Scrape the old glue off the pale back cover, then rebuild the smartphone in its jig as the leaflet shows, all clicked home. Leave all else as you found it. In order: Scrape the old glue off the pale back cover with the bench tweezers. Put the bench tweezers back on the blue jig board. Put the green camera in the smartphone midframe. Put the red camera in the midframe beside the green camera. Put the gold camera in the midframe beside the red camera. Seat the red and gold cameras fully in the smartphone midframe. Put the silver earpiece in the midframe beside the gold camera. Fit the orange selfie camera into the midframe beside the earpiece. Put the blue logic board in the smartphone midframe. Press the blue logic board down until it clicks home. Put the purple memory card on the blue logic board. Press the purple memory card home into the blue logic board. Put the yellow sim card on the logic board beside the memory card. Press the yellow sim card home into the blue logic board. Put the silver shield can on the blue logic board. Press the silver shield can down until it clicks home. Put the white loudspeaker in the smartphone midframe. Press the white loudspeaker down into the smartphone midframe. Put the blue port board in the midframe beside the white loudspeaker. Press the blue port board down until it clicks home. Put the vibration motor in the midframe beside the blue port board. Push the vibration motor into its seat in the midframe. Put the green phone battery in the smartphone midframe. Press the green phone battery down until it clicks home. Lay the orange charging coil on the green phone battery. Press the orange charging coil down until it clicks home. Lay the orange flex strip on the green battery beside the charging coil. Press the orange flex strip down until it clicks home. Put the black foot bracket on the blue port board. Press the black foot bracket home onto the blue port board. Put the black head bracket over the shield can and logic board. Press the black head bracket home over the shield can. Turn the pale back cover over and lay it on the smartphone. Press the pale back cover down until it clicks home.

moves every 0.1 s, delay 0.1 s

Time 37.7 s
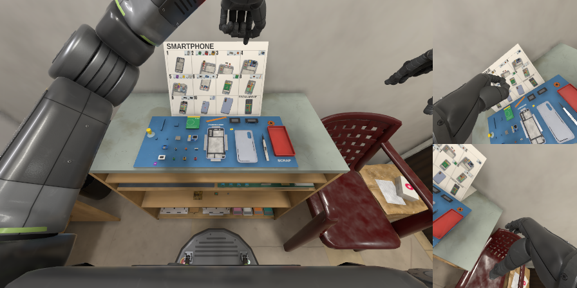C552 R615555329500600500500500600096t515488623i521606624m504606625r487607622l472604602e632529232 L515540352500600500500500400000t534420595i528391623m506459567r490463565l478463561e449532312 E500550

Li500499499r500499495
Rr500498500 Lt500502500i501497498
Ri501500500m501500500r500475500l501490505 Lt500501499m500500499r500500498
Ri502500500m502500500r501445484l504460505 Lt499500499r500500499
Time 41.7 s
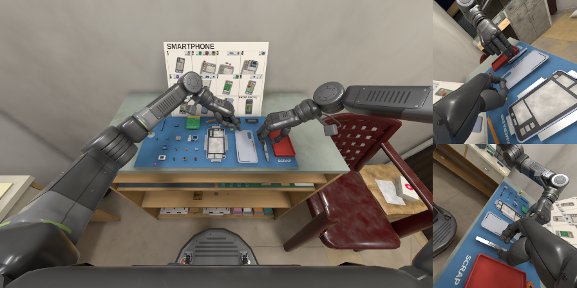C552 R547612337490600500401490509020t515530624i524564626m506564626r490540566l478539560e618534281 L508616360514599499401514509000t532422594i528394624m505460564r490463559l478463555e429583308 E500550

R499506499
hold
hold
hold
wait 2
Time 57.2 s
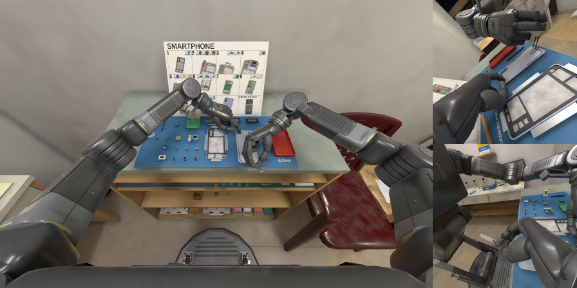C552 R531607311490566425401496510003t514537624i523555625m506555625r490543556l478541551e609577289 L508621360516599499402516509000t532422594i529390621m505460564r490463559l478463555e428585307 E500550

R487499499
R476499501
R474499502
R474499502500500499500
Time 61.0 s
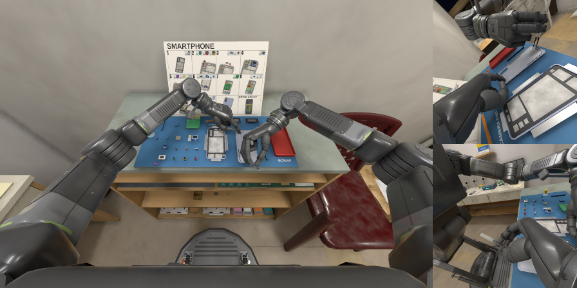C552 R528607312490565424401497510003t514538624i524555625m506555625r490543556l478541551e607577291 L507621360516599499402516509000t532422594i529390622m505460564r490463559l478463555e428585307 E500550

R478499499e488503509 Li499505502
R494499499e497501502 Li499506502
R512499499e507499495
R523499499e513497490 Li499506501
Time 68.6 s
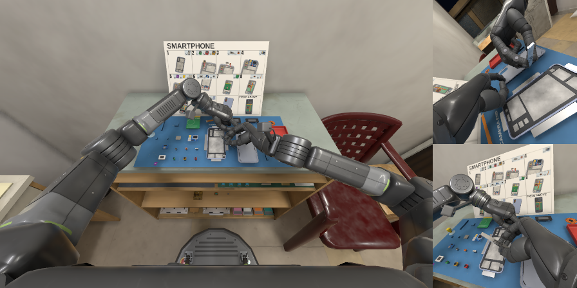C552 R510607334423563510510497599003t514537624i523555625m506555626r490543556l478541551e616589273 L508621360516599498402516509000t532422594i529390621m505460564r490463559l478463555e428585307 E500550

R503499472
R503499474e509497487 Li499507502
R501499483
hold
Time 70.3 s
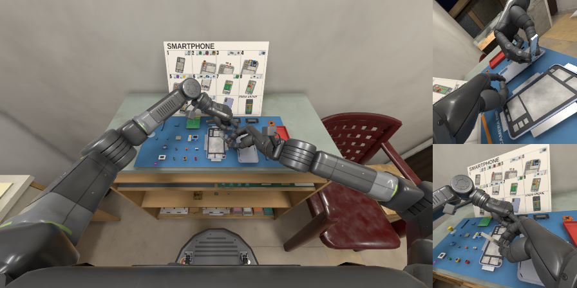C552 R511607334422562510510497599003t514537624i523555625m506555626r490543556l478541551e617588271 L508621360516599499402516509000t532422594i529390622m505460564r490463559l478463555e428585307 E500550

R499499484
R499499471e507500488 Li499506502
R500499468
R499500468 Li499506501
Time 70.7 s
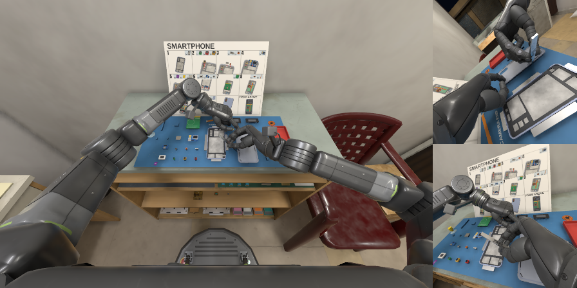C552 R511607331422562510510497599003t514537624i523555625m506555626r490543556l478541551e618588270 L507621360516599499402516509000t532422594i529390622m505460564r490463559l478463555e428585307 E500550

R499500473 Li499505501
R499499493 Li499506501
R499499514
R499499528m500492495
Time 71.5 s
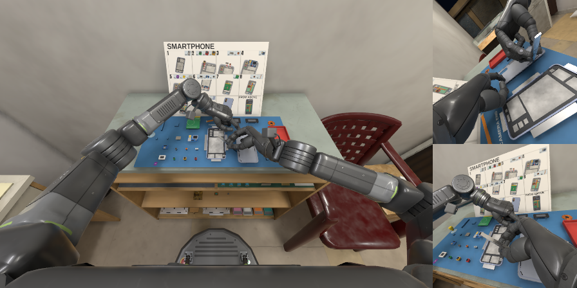C552 R511607333422562510510497599003t514537624i523555625m507555625r490543556l478541551e617589271 L508621360515599499402516509000t532422594i529390620m505460564r490463559l478463555e428585307 E500550

R499499485
R500500471
R500499468 Li499507503
R499499469
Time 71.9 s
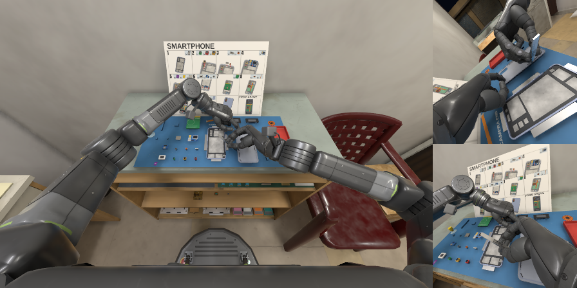C552 R511607331422562510510497599003t514537624i523555625m507555625r490543556l478541551e618588270 L508621360516599498402516509000t532422594i529390621m505460564r490463559l478463555e428585307 E500550

R499499473
R499499493
R499500514
R498499528e495495515
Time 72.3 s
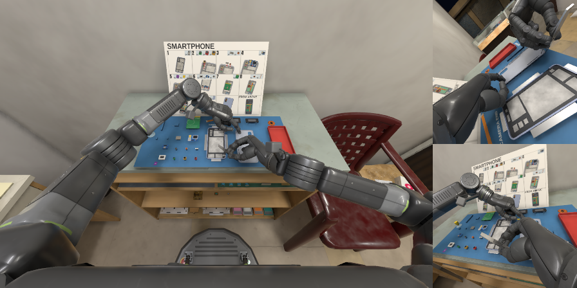C552 R511607322422562510510497599003t514537624i523555625m507555625r490543556l478541551e619590266 L508621360516599499402516509000t532422594i528390622m505460564r490463559l478463555e428585307 E500550

R498499530 Li500506502
R499499530
R499499526
R499499506
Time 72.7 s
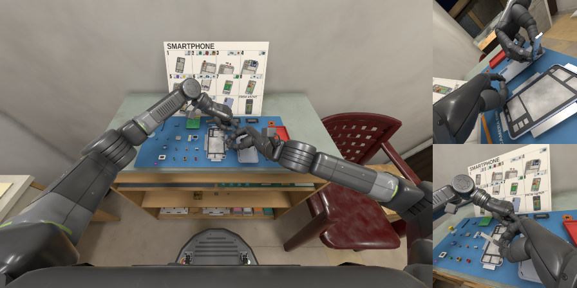C552 R511607333422562510510497599003t514537624i523555625m507555625r490543556l478541551e617588271 L508621360516599499402516509000t532422594i529390621m505460564r490463559l478463555e428585307 E500550

R499499484
R500499470
R500499468
R499499470
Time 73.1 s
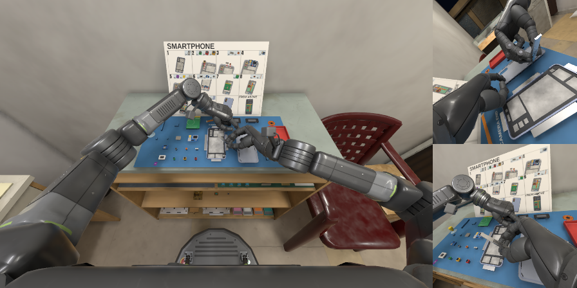C552 R511607330422562510510497599003t514537624i523555625m507555625r490543556l478541551e618589270 L508621360516599499402516509000t532422594i529390621m505460564r490463559l478463555e428585307 E500550

R499499474t503516494i499493497e506500489
R499499491e503498497
R499500511e499497506
R498500525e495498512
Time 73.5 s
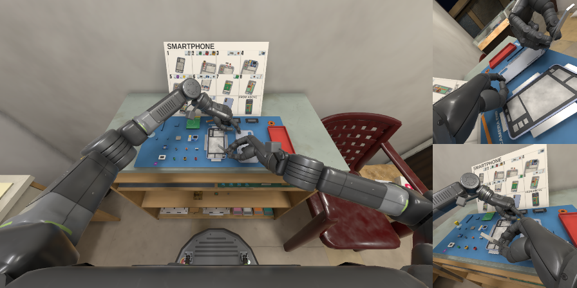C552 R511607322422562510510497599003t515537624i524555625m507555625r490543556l478541551e619589266 L507621360516599499402516509000t532422594i529390621m505460564r490463559l478463555e428585307 E500550

R498499527
R499499527
R500498525
R500493515
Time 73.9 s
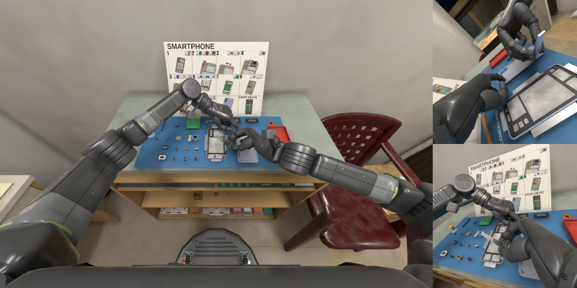C552 R511607332422562510510497599003t515537624i524555625m507555625r490543556l478541551e617589271 L508621360516599499402516509000t532422594i529390621m505460564r490463559l478463555e428585307 E500550

R501489505
R511491497500500501500
R523496493
R534499490
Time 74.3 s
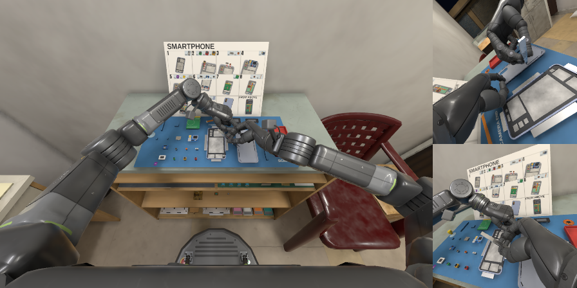C552 R512605335422562510510497599003t515537624i524555625m507555625r490543556l478541551e618586272 L508621360516599499402516509000t532422594i529390621m505460564r490463559l478463555e428585307 E500550

R535499489500500501500
R527503492 Li499506502
R514506495
R504507498
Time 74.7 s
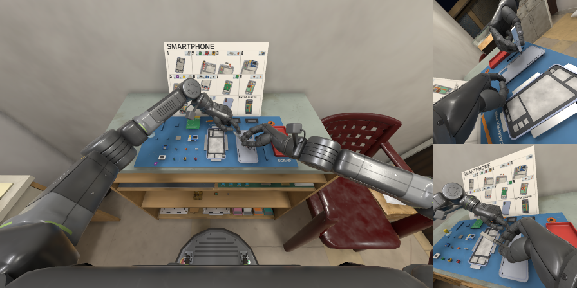C552 R525605332421561510510497599003t515537624i524555625m507555625r490543556l478541551e627578261 L507621360516599499402516509000t532422594i529390621m505460564r490463559l478463555e428585307 E500550

R501505501
R499502511e498499507
R499500521
R499499527t501516494m499494497
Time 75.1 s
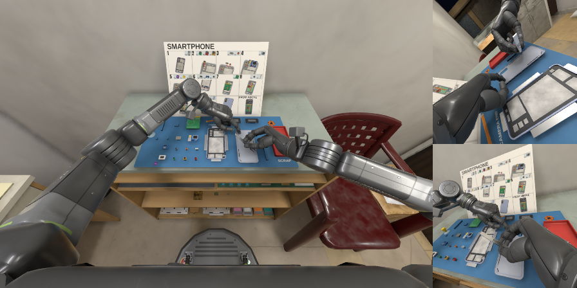C552 R526607333421561510510497599003t516537624i524556625m507554625r490543556l478541551e627578260 L507621360516599499402516509000t532422594i529390621m505460564r490463559l478463555e428585307 E500550

R499499527
R499499527
R499499526
R499499517
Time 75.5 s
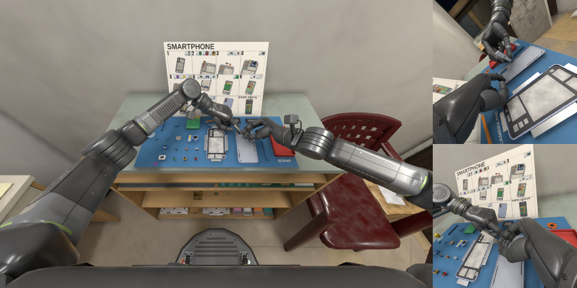C552 R526607344421561509510497599003t516537624i524556625m506554625r490543556l478541551e624579267 L508621360516599499402516509000t532422594i529390621m505460564r490463559l478463555e428585307 E500550

hold
hold
hold
R499499487t500516495i498491497m500495498
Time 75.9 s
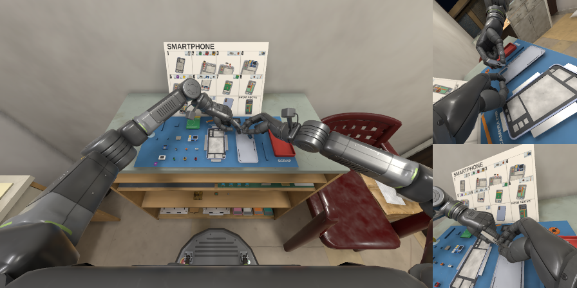C552 R526607348421561509510497599003t516537624i524556625m506554625r490543556l478541551e623579269 L507621360516599499402516509000t532422594i529390621m505460564r490463559l478463555e428585307 E500550

R500499475
R500500467
R499499466t501515494m499492496
R499500467
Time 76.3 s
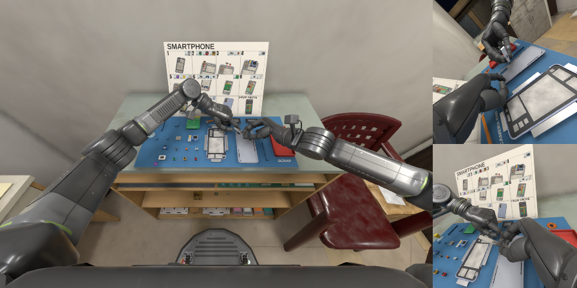C552 R527607341421561510510497599003t514538624i524555625m507556626r490543556l478541551e625579264 L508621360516599498402516509000t532422594i529390621m505460564r490463559l478463555e428585307 E500550

R499499471
R499500492e504496496
R499499515t504516494i499493497
R499499530
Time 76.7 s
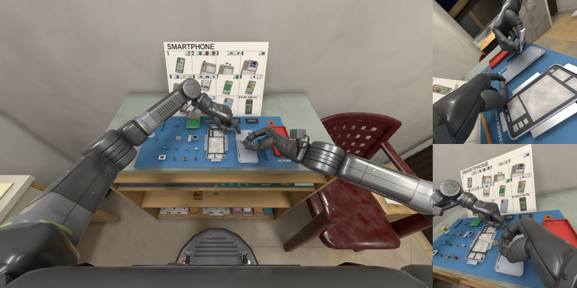C552 R527607331421561510510497599003t513537624i524555625m506556625r490543556l478541551e628578259 L507621360516599499402516509000t532422594i528390621m505460564r490463559l478463555e428585307 E500550

R498499533
R498499533 Li500506502
R499499528
R500499507
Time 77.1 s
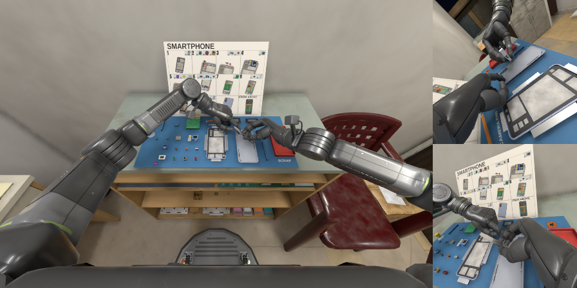C552 R526607343421561509510497599003t515538624i524556625m506555625r490543556l478541551e624579266 L508621360516599499402516509000t532422594i529390621m505460564r490463559l478463555e428585307 E500550

R500499483
R500499469
R499499466
R499500466
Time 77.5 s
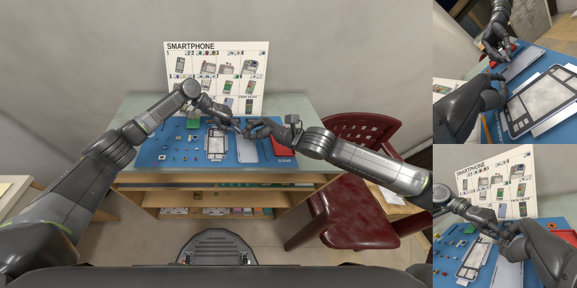C552 R527607341421561510510497599003t515538624i524555625m506555625r490543556l478541551e625579264 L508621360516599499402516509000t532422594i529390621m505460564r490463559l478463555e428585307 E500550

R499499471
R499499492e503496496
R499499516e496499511
R499499531e492501519
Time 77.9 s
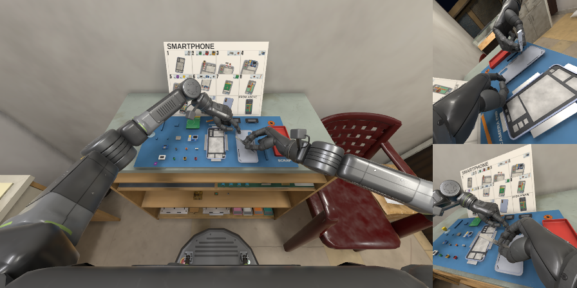C552 R527607331421561510510497599003t515538624i524556625m506555625r490543556l478541551e628578259 L507621360516599499402516509000t532422594i529390621m505460564r490463559l478463555e428585307 E500550

R498500533i497491497m499494498e491502520
R499499532e492501519
R499499527e492501517
R499499506e498500504
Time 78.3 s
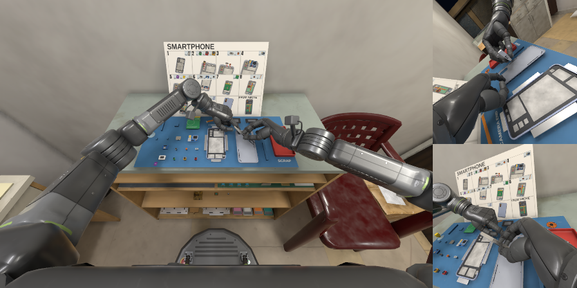C552 R527608343421561509510497599003t515538624i524556626m506555625r490543556l478541551e624578266 L508621360516599499402516509000t532422594i529390621m505460564r490463559l478463555e428585307 E500550

R500499484
R500499469t501515495i498490496
R500499466
R499499466500500501500
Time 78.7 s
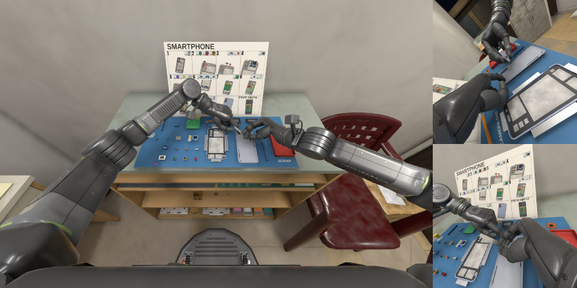C552 R527608341421561510510497599003t515538624i523556626m506555626r490543556l478541551e625578264 L508622360516599499402516509000t532422594i529390621m505460564r490463559l478463555e428585307 E500550

R499500472
R499500492
R499499515
R499499530
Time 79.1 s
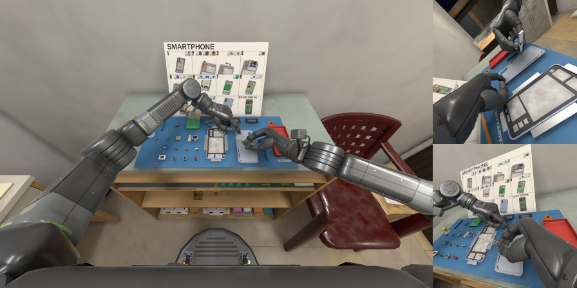C552 R527608331421560510510497599003t514537624i523555625m506555626r490543556l478541551e628578259 L507621360516599499402516509000t532422594i529390621m505460564r490463559l478463555e428585307 E500550

R498499533
R499499533
R499499528
R499499507e499498505
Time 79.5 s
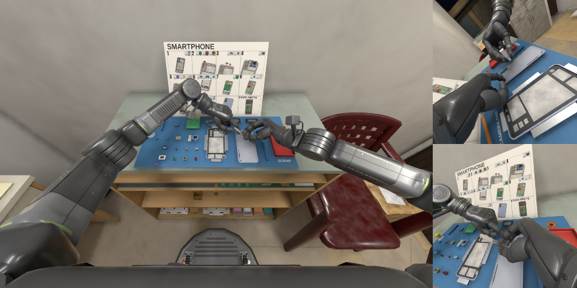C552 R527608343421560509510497599003t515537624i523555625m506555625r490543556l478541551e624579266 L507622360516599499402516509000t532422594i529390621m505460564r490463559l478463555e428585307 E500550

R499499483e506497491
R500499468
R500499466 Li498506502
R499499467
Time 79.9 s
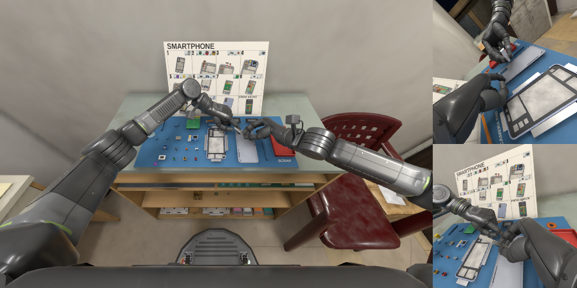C552 R527607340421560510510497599003t514537624i523555625m506555626r490543556l478541551e626578264 L508621360516599498402516509000t532422594i529390621m505460564r490463559l478463555e428585307 E500550

R499499471
R499499491
R499500513
R498500527 Li500505502
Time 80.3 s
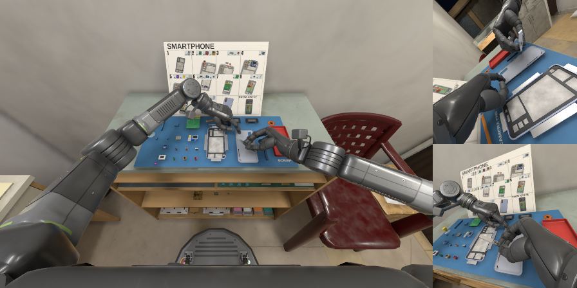C552 R527607331421560510510497599003t514537624i523555625m506555626r490543556l478541551e628577258 L507621360516599499402516509000t532422594i528390621m505460564r490463559l478463555e428585307 E500550

R499499530
R499498530
R499498527
R499494517
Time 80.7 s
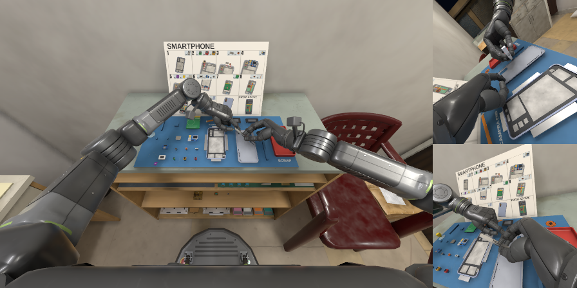C552 R527607342421560509510497599003t514537624i523555625m506555625r490543556l478541551e625578265 L507621360516599499402516509000t532422594i529390621m505460564r490463559l478463555e428585307 E500550

R499490505501499500500e500492506
R495491490501494500500t501516494
R490495478500487500500
R486498468500481499500 Li499506502
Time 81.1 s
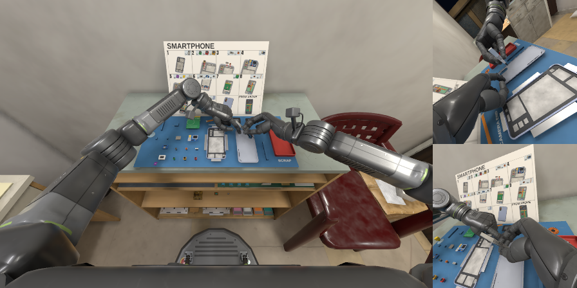C552 R526605345420560507507497600003t514537624i523555625m506555626r490543556l478541551e625576268 L507621360516599498402516509000t532422594i529390621m505460564r490463559l478463555e428585307 E500550

R484499463500477499500
R483499460500475500500
R484499460500475500500
R484499462500476500500
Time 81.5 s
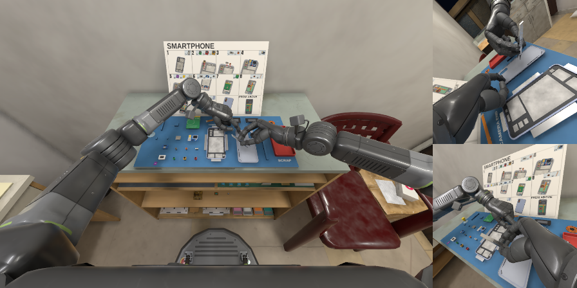C552 R521605331422561485478497598003t514538624i523555625m506555626r490543556l478541551e626569268 L507621360516599499402516509000t532422594i529390621m505460564r490463559l478463555e428585307 E500550

R486499466500479500500
R489502476500485501500 Li500506502
R494506487500491500500
R497505495
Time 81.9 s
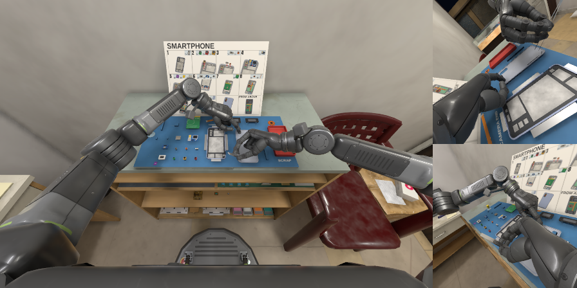C552 R516605317429561464453497588003t514538624i523555625m506555626r490543556l478541551e626570269 L507621360516599499402516509000t532422594i529390621m505460564r490463559l478463555e428585307 E500550

hold
R499500499
hold
hold
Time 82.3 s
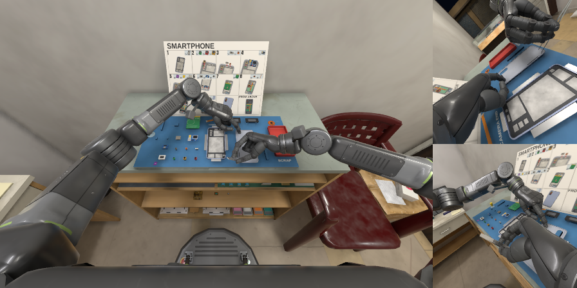C552 R516606316430561462450497586003t514538624i523555625m506555626r490543556l478541551e625571269 L508621360516599499402516509000t532422594i529390621m505460564r490463559l478463555e428585307 E500550

hold
hold
R499500500
Li499506502
hold
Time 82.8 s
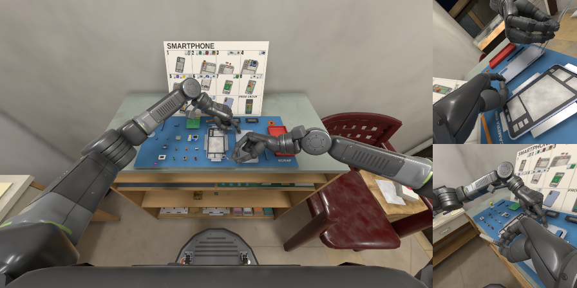C552 R516606316430561462450497586003t514538624i523555625m506555626r490543556l478541551e625571269 L508621360516599499402516509000t532422594i529390621m505460564r490463559l478463555e428585307 E500550

R500500500
hold
Ri499492496m500493496
R498500499
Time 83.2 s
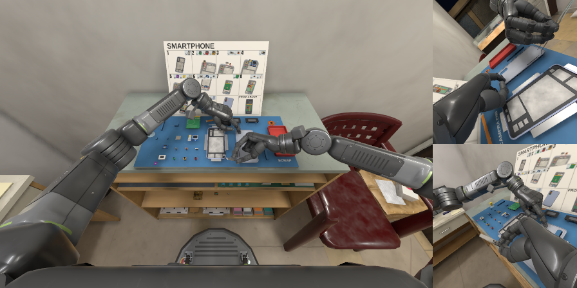C552 R516607316430561462450497586003t514538624i523555625m506555626r490543556l478541551e625571269 L508621360516599499402516509000t532422594i529390621m505460564r490463559l478463555e428585307 E500550

R497501497
R495502499
R493501504
R491499509
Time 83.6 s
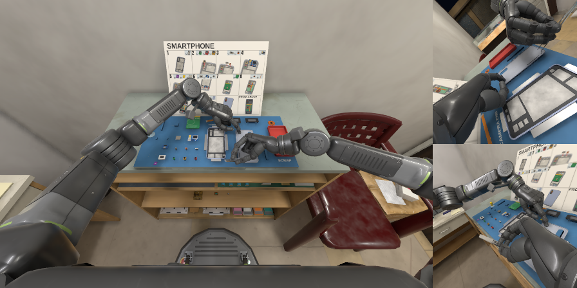C552 R515607316431561462450497586003t514538624i523556625m506555625r490543556l478541551e625572269 L507621360516599499402516509000t532422594i529390621m505460564r490463559l478463555e428585307 E500550

R490499511
R494499505
R501499496
R507499488
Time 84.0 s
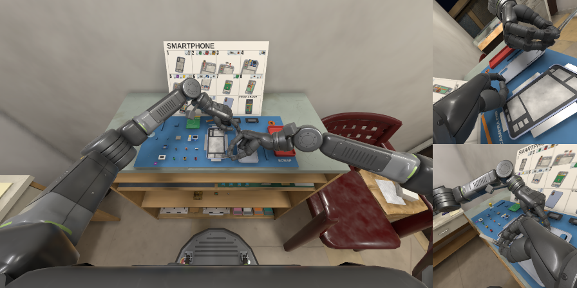C552 R512607319431561461450497586003t514538624i523556625m506555625r490543556l478541551e623573273 L508621360516599498402516509000t532422594i529390621m505460564r490463559l478463555e428585307 E500550

R510499485
Li499506503
R498499501
R490500510t503515495i499492497
